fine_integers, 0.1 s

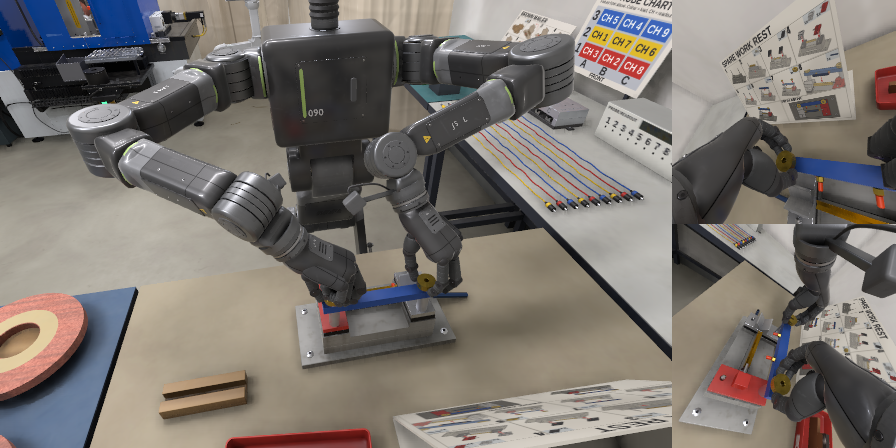R 499 -79 161, 0 -1 -100, 19 98 -1, 24, tips 15 28 124, 24 67 125, 6 67 125, -10 40 63, -21 39 57. L 499 82 161, 0 1 -100, -82 -57 0, 25, tips 16 -27 124, 23 -66 125, 6 -68 125, -10 -40 63, -21 -39 57. Base. Camera 895 -127 638, -77 11 -63, 17 98 -3
49940,-7875,16071,-3034,-31248,149,2427,1490,2773,12355,2434,6687,12480,629,6714,12485,-965,3982,6295,-2076,3873,5696,49907,8219,16076,-27772,14561,38,2530,1594,-2713,12408,2342,-6647,12532,605,-6838,12494,-995,-3996,6336,-2089,-3903,5694,0,0,0

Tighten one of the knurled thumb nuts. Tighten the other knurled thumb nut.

49922,-7931,16169,-8407,-30223,136,955,1730,4579,11758,2211,5611,12193,613,5632,12088,-965,3982,5995,-2021,3974,5482,49791,8260,16082,-24903,19052,36,979,1594,-4213,12008,2242,-5847,12332,605,-6138,12294,-994,-3996,6037,-1989,-3903,5394,-2,0,-2
